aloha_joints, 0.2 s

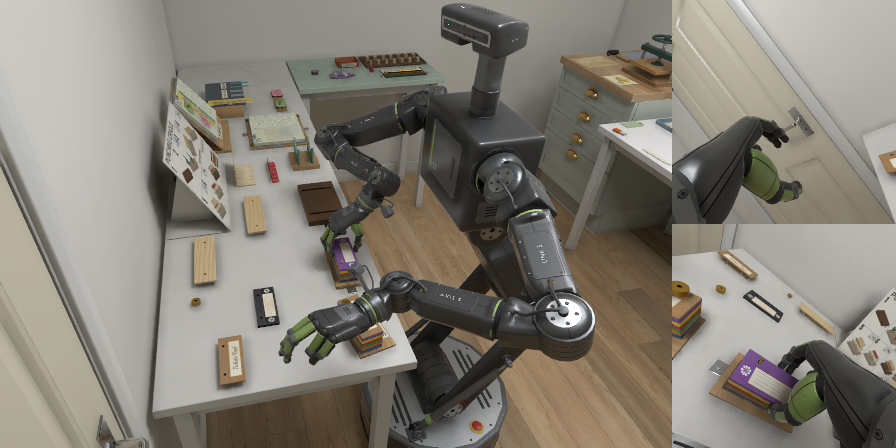R joints 63 26 -94 134 23 -105 103, 340 -34 65, 3 3 -100, 100 -2 3, 51, tips 14 13 125, 24 79 126, 6 79 125, -10 41 59, -22 41 54. L joints 41 76 -61 123 -13 -63 96, 526 386 179, 64 21 -73, -69 -24 -68, 60, tips 15 -9 124, 24 -84 125, 6 -84 125, -10 -40 66, -21 -39 60. Torso joints 464. Base. Camera 602 979 927, -19 -78 -60, -97 23 1
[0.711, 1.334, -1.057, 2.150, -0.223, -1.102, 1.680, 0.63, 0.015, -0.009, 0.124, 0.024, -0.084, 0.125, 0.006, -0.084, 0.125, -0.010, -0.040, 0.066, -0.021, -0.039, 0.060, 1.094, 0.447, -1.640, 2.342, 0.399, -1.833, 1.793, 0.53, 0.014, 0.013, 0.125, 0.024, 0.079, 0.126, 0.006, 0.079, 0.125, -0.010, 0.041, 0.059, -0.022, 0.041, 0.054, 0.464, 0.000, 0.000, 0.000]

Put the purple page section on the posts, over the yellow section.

[0.711, 1.334, -1.057, 2.150, -0.222, -1.103, 1.679, 0.63, 0.015, -0.009, 0.124, 0.024, -0.085, 0.125, 0.006, -0.084, 0.125, -0.010, -0.040, 0.066, -0.021, -0.039, 0.060, 1.092, 0.449, -1.640, 2.342, 0.398, -1.829, 1.792, 0.58, 0.014, 0.010, 0.125, 0.024, 0.082, 0.126, 0.006, 0.082, 0.125, -0.010, 0.041, 0.059, -0.021, 0.041, 0.054, 0.464, 0.000, 0.000, 0.000]
